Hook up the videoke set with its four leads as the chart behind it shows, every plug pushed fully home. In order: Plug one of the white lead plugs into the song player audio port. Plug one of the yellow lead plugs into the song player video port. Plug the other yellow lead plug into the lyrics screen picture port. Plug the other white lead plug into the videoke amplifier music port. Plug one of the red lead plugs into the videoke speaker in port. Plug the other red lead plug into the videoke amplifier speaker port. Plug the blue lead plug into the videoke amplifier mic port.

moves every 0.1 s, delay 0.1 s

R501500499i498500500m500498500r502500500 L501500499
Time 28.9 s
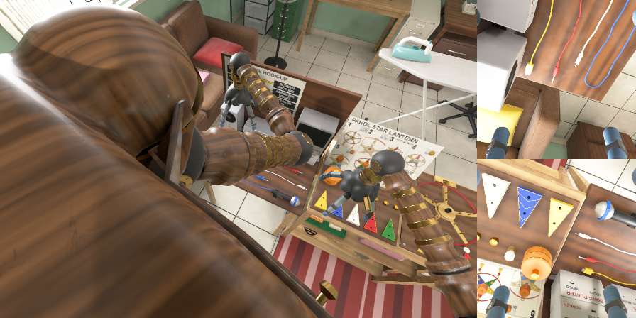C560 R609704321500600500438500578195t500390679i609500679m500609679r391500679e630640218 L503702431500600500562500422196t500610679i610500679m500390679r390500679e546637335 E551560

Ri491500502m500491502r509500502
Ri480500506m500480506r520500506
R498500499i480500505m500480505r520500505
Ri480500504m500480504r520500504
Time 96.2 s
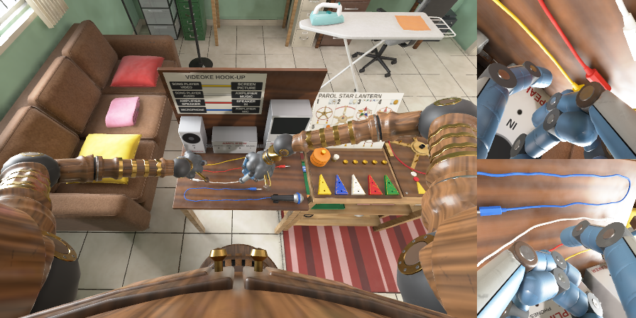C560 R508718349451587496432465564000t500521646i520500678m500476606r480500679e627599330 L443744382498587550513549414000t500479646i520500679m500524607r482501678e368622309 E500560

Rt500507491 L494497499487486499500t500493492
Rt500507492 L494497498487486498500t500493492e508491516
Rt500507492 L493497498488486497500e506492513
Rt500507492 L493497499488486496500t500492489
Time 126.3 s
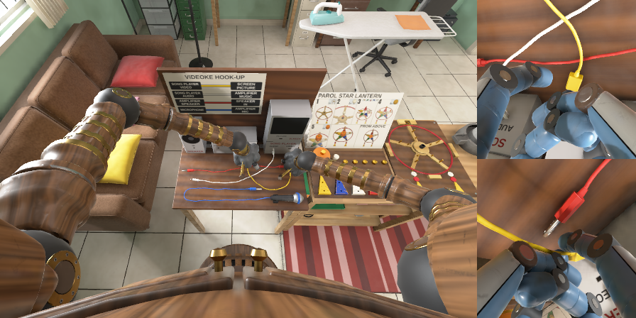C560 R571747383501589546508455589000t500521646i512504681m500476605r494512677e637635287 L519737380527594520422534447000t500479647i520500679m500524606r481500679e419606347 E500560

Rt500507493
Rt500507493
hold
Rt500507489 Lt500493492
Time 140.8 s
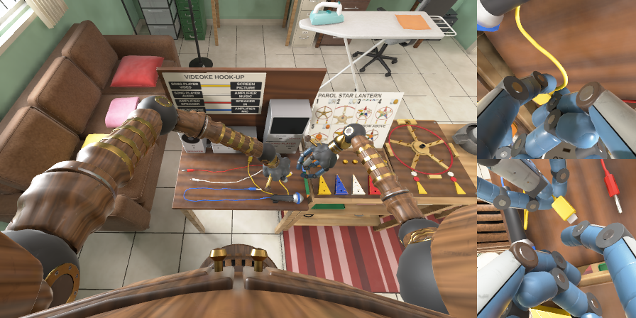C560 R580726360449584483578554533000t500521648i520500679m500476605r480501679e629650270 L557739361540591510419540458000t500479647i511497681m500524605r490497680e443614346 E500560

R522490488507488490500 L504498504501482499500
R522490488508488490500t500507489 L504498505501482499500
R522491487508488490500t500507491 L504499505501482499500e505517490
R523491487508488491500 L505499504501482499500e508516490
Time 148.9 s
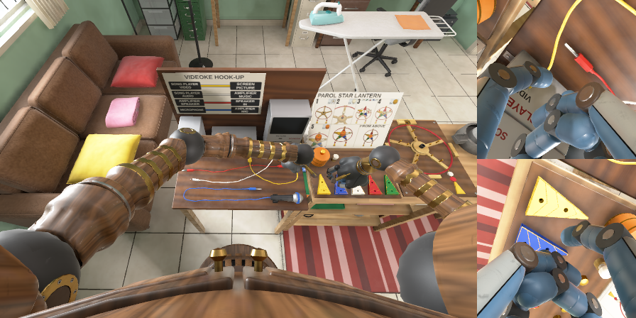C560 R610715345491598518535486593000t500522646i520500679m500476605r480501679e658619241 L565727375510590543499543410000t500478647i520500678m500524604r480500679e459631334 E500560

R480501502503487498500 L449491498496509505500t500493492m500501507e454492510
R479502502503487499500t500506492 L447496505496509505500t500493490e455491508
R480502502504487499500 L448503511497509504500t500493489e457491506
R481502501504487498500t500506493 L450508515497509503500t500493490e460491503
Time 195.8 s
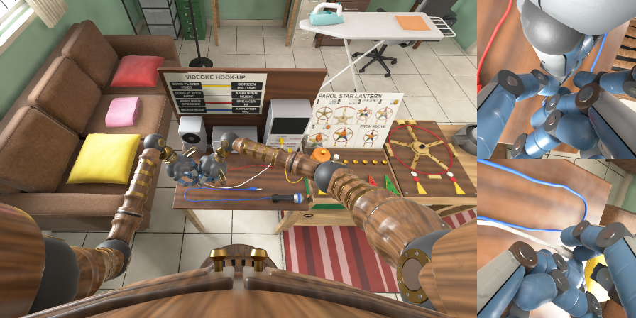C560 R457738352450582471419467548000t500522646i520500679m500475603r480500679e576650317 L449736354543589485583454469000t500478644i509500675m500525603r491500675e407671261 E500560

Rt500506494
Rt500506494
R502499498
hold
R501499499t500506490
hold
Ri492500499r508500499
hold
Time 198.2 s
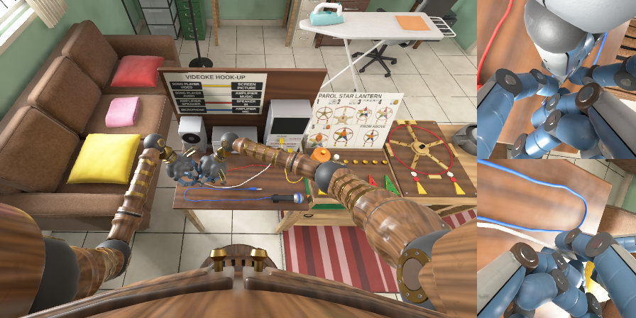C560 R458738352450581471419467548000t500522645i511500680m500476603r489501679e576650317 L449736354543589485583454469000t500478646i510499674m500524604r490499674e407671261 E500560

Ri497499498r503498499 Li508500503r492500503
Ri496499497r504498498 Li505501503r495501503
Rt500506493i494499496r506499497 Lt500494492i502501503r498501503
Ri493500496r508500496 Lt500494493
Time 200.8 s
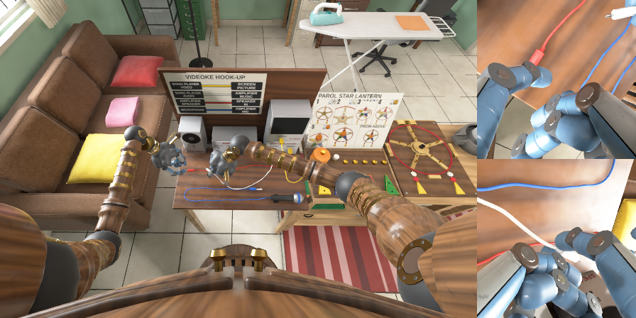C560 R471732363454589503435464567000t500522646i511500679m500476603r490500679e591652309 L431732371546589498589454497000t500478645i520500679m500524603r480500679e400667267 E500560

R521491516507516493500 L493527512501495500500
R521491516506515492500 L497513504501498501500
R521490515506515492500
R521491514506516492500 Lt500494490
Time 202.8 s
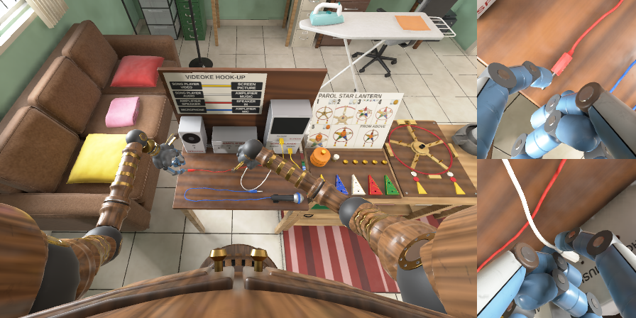C560 R517738387501592539503461592000t500522646i511500679m500476603r490500679e594662291 L428741375545589502589455502000t500478645i520500679m500524603r480500679e400667270 E500560

R504501503 Lt500494494
R504501505
R503501504
R501499503 Lt500494490
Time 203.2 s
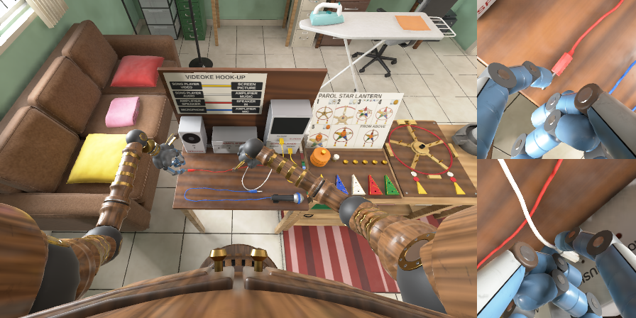C560 R518739389501592539503461592000t500522647i511500679m500476603r490500679e594662292 L428741375545589502589455502000t500478647i520500679m500524604r480500679e400667270 E500560

R501499502
R501499503
R501499505
R501499505
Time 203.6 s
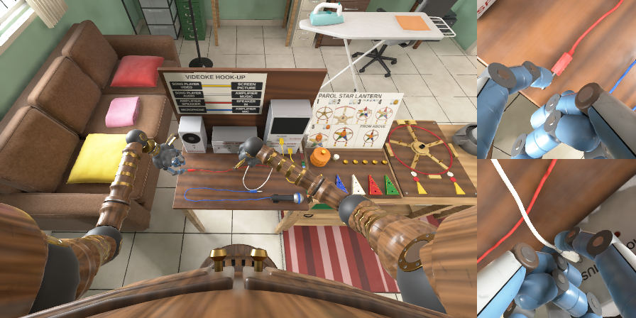C560 R518739390501592539503461592000t500522646i511499679m500476603r490499679e594661293 L428741375545589502589455502000t500478645i520500679m500524603r480500679e400667270 E500560

Rt500506490i497502500r501502500 Lt500494493
Rt500506491i496505500r501505500
Ri493507499r502507499 Lt500494494
Rt500506493i491508497r504508497
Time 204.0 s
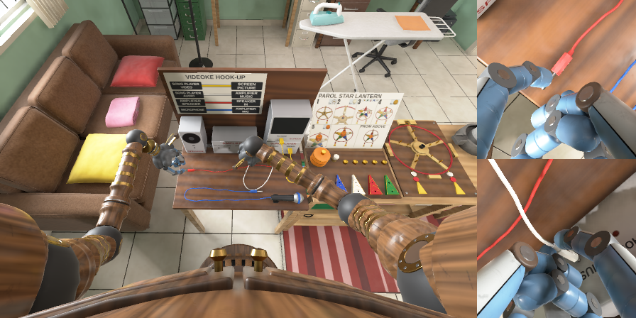C560 R518739391501592539503461592000t500522645i512499680m500476603r488499680e593661294 L428741376545589502589455502000t500478646i520500679m500525603r480500679e400667270 E500560

Rt500506493i490508495r506508496
Rt500506494i491507494r510505493 Lt500494490
Ri495506496r515504491
Rt500506490i498502497r518500489
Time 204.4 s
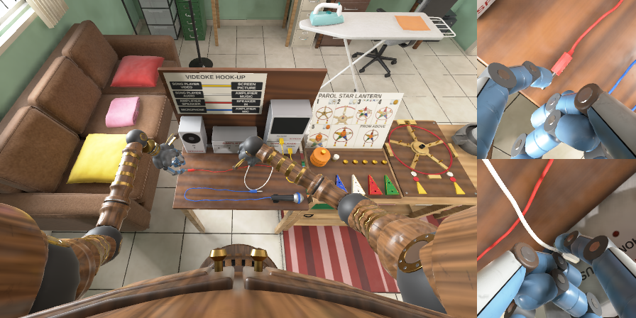C560 R518739391501592539503461592000t500522647i510502680m500476603r488503679e593661294 L428741376545589502589455502000t500478645i520500679m500524603r480500679e400667270 E500560

Rt500506490i497500497r517497489
Ri494498496r517495489
Ri489497493r517495489 Lt500494493
Ri486498492r516495489 Lt500494494
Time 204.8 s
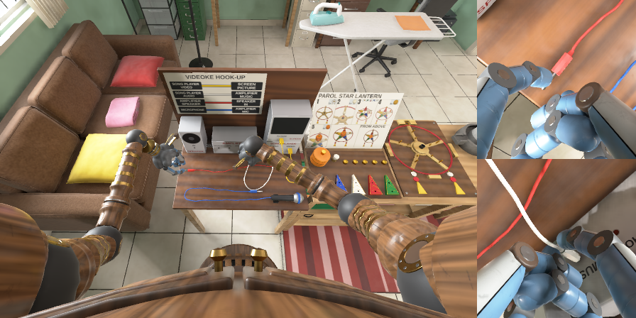C560 R518739391501592539503461592000t500522645i514499680m500476603r493499676e593661294 L428741375545589502589455502000t500478645i520500679m500525603r480500679e400667270 E500560

Lt500494494
hold
hold
Lt500494490
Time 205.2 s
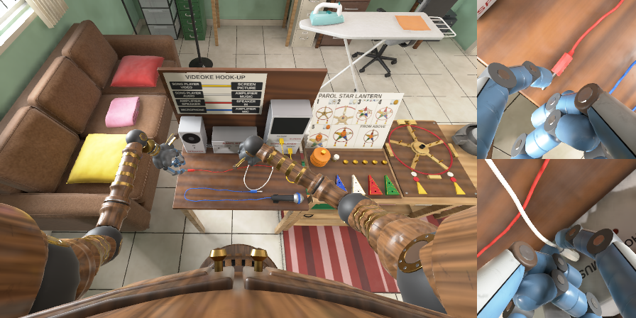C560 R518739391501592540503460592000t500522645i514498680m500476603r493498676e593661293 L428741375545589502589455502000t500478647i520500679m500524603r480500679e400667270 E500560

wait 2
R501499502
R501498505 Lt500494493
R502497507r502504499
R502498508t500506493r503509499 Lt500494494
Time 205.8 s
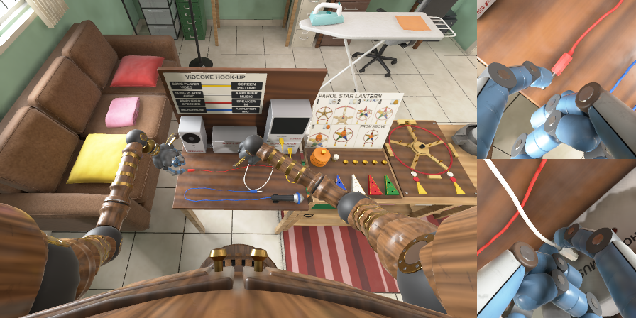C560 R518739393501592539503461592000t500522645i514494680m500476603r493494676e593660295 L428741375545589502589455502000t500478645i520500679m500524603r480500679e400667270 E500560

R502498510t500506494r505513498
R502498512t500506494r510513496 Lt500494493
R503498511r513513494
Rt500506490r514513493 Lt500494490
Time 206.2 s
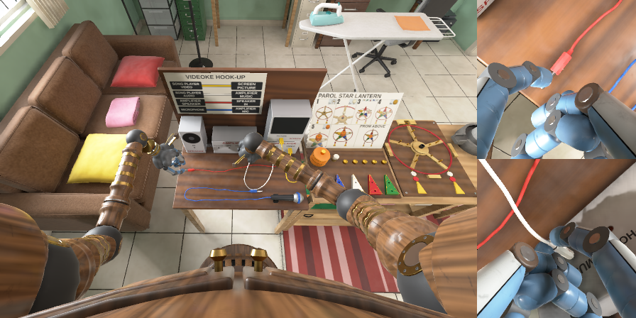C560 R518739395501592538503462592000t500522646i512490679m500476603r490490678e592660298 L428741376545589502589455502000t500478647i520500679m500524603r480500679e400667271 E500560

Rr516513490
hold
hold
R503498509
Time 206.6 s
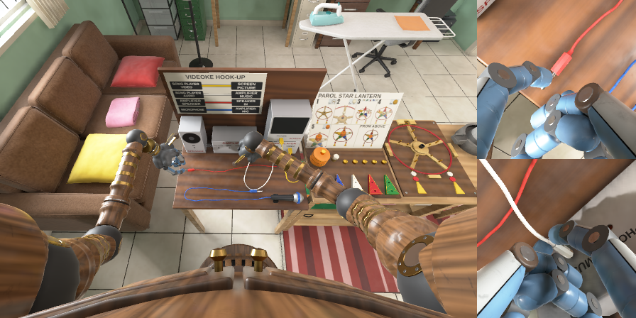C560 R518739395501592538503462592000t500522644i513489679m500476603r492489677e592660298 L428741376545589502589455502000t500478645i520500679m500524603r480500679e400666271 E500560

R503498511 Lt500494493
hold
Lt500494494
hold
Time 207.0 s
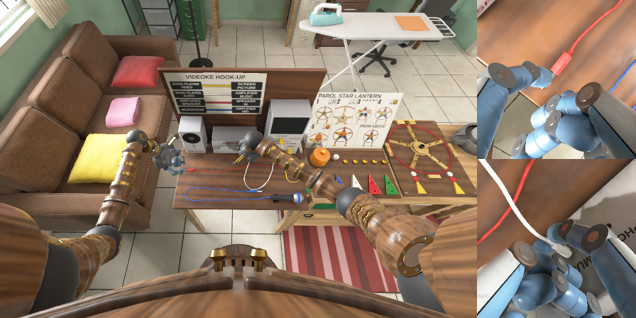C560 R518738396501593538503462592000t500522645i513487679m500475602r492487677e592659299 L428741376545589502589455502000t500478646i520500679m500525603r480500679e400667272 E500560

Lt500494493
hold
R504498509 Lt500494490
R505497508
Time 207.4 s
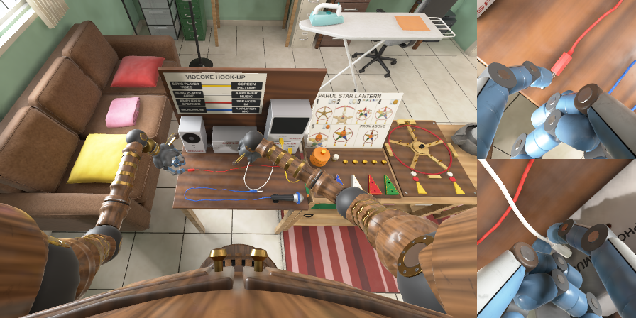C560 R518738396501593538503462592000t500522644i513487679m500476603r492487677e592659299 L428741376545589502589455502000t500478647i520500679m500524603r480500679e400666272 E500560

R505496508
R505496508e503496506
hold
Lt500494493
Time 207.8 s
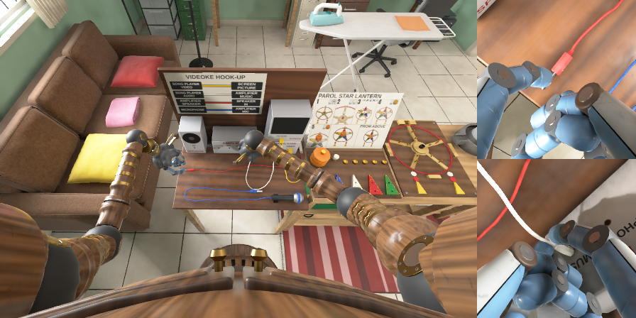C560 R518738396501592538503462592000t500522645i513489679m500475602r492490677e593659299 L428741376545589502589455502000t500478645i520500679m500524603r480500679e400666271 E500560

hold
Lt500494494
R503498505
R503499502 Lt500494493
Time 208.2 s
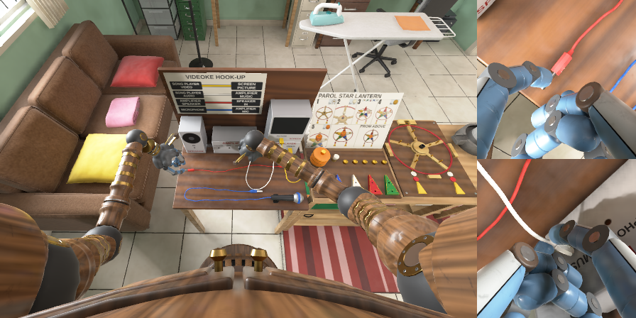C560 R519738396501592538503462592000t500522644i513489679m500476603r492490677e593659299 L428741376545589502589455502000t500478647i520500679m500524603r480500679e400667271 E500560

R503499499
R502499496 Lt500494490
R502499494
R501499493t500506494r504507498
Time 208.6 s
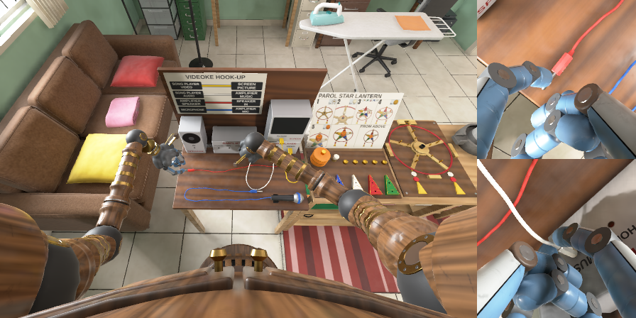C560 R519738394501592539503461592000t500522645i513495680m500475603r492497677e594660296 L428741376545589502589455502000t500478645i520500679m500524603r480500679e400667270 E500560

R501499492r506507496
R500499494r509506495
R500499496t500506490r512502492 Lt500494493
Ri488498493r516497490
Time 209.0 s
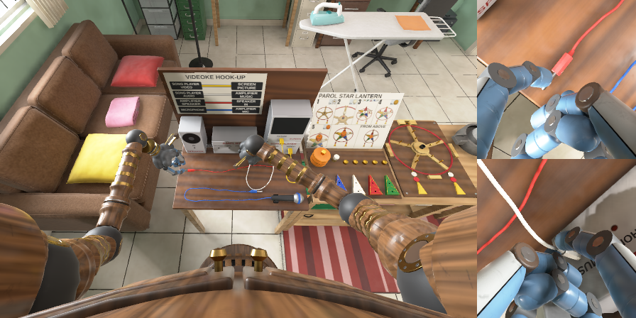C560 R519738392501592540503460592000t500522645i512500679m500476603r491505678e594661293 L428741375545589502589455502000t500478645i520500679m500524603r480500679e400667270 E500560

Rr517493489 Lt500494494
Rt500506492i508500501r495497500
Rt500506493r492499501 Lt500494493
Rt500506494i508502501r492501501
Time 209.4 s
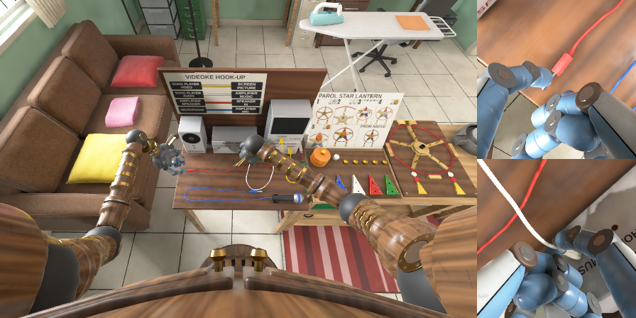C560 R519738392501592540503460592000t500522644i515499679m500476603r491502677e594661293 L428741375545589502589455502000t500478647i520500679m500524603r480500679e400667270 E500560

Rt500506494i508501501r492502501 Lt500494490
Rt500506494i505500499r492500500
Rt500506493i502500499r493498501
Rt500506490r495497501
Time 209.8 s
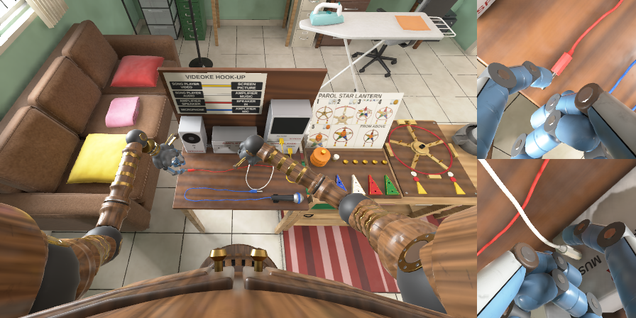C560 R519738392501592540503460592000t500522646i523500679m500476603r480503678e594661293 L428741375545589502589455502000t500478645i520500679m500524603r480500679e400667270 E500560

Rr498498501
R501499499m500499507 Lt500494493
hold
Rr500499500 Lt500494494
Rt500506493
Lt500494493
Rt500506494 L502500499
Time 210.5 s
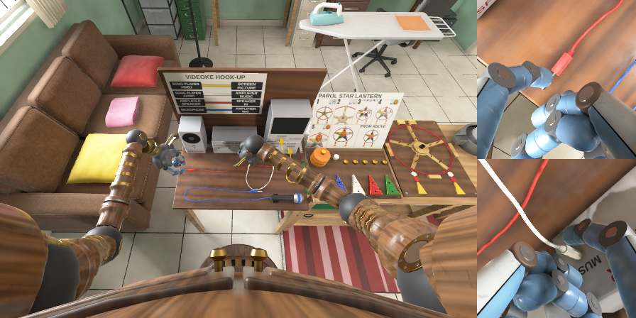C560 R519738392501592540503460592000t500522645i523500679m500476602r478500679e594661293 L428741375545589502589455502000t500478647i520500679m500524603r480500679e400667270 E500560

L508506499t500494490
Rt500506494 L514512499500499500500
L513513499e503501503
Rt500506492 L508512499e501499503
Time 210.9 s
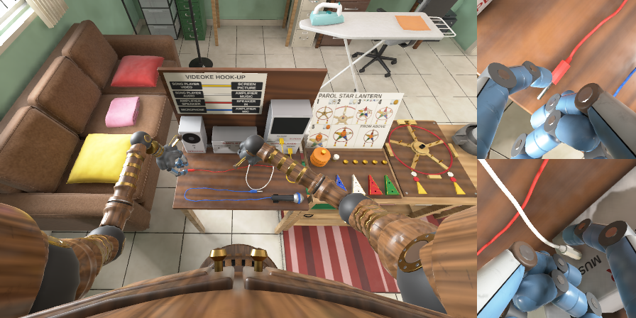C560 R519738392501592540503460592000t500522648i523500679m500476602r478500679e594661293 L433745376545589502589455503000t500478645i520500679m500524603r480500679e402667271 E500560

R501499499 L504511499e501499503
Rt500506491 L502508499t500494493e500499503
Rt500506491 L500504499
Lt500494494
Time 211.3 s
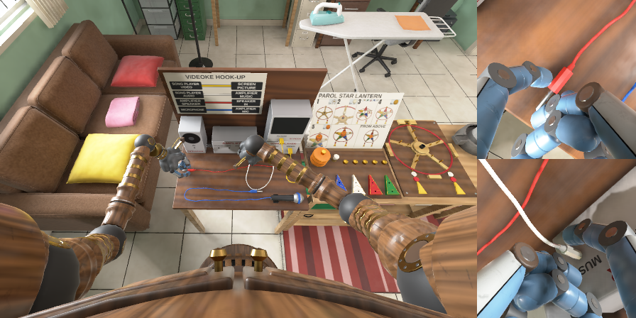C560 R519738392501592540503460592000t500522646i523500679m500476603r478500679e594661293 L434749376545589502589455503000t500478646i520500679m500525603r480500679e402667271 E500560

Rt500506492
Rt500506493 Lt500494493
Rt500506494 Li492500499r508500499
Rt500506493 Lt500494490i485500492r517500491
Li484500492r517500490
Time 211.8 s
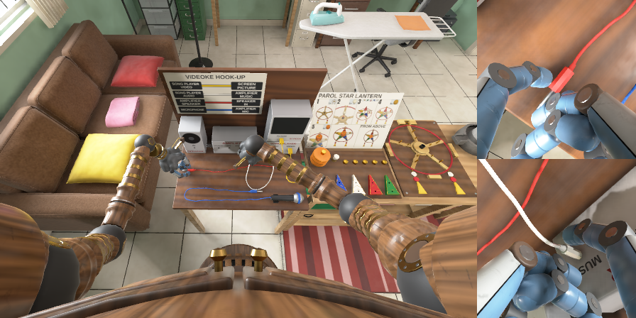C560 R519738392501592540503460592000t500522648i523500679m500475602r478500679e594661293 L433749376545589502589455503000t500478647i517500678m500524603r483500679e402667271 E500560

Li483500489r517500489
Rt500506491 Li484499489r516499489
hold
Lt500494493r516499488
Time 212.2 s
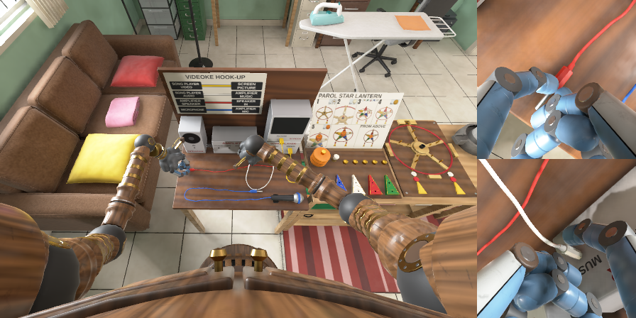C560 R519738392501592540503460592000t500522647i523500679m500476603r478500679e594661293 L433749376545589502589455503000t500478645i511501675m500524603r490501675e402667271 E500560

Lt500494494
Rt500506493 Lt500494494
hold
Rt500506493
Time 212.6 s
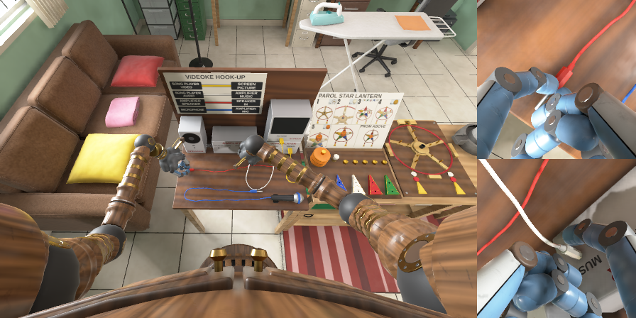C560 R519738392501592540503460592000t500522647i523500679m500475602r478500679e594661293 L433749376545589502589455503000t500478647i511500675m500524603r490500674e402667271 E500560

hold
hold
R500484483t500506491 L496487495
R499470466e513504483 L489477491500499500500
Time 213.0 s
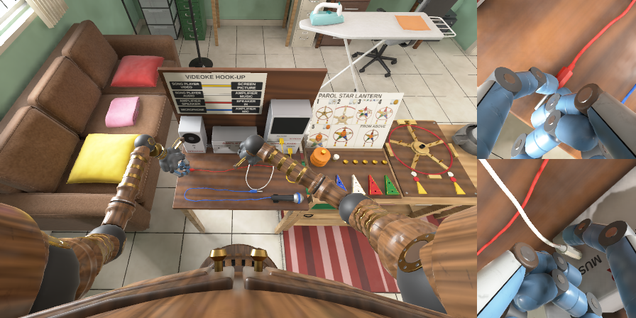C560 R519737391501592539503461592000t500522647i523500679m500476603r478500679e595662291 L433749375545589502589455503000t500478647i511500675m500524603r490500674e403668270 E500560

R494472456500497501500e515504479 L477480483
R486483454500494502500e512503480 L467489476500498500500
R475493465500489505500t500506493 L461494474500498500500
R467499479499485507500t500506494 L460496474499498500500e496501483
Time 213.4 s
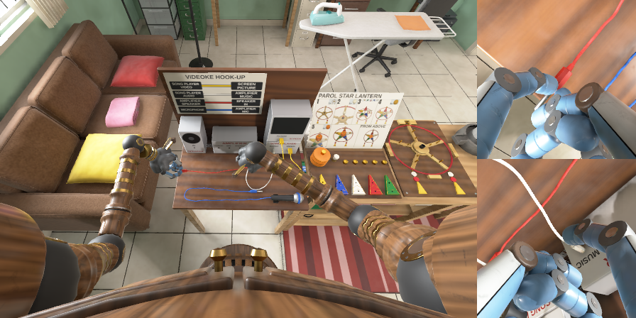C560 R515728375497591540500460591000t500522646i523500679m500476603r478500679e600663284 L423742369545589504589455505000t500478647i511500675m500524603r490500674e403669263 E500560

R463502486498483507500t500506493 L460497475e493500484
R462503489498483508500 L460497475499499500500e493499485
R462502489498483508500 L460496474499498500500e494499486
R463501488498482508500t500506491 L461495472e492498487
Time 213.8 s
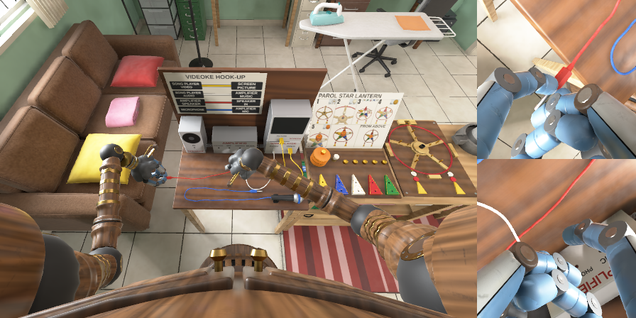C560 R497728367476591535480460589000t500522647i522500679m500476603r478500679e601662287 L404740357545589505589454508000t500478647i511500675m500524603r490500674e403670253 E500560

R463501488498482509500 L461495472499499500500e490497488
R463501489497483509500 L461495473499498500500e488496488
R463501490496483508500 L461495474499498500500e487495489
R462501490496482508500t500506493 L461495475e486494490
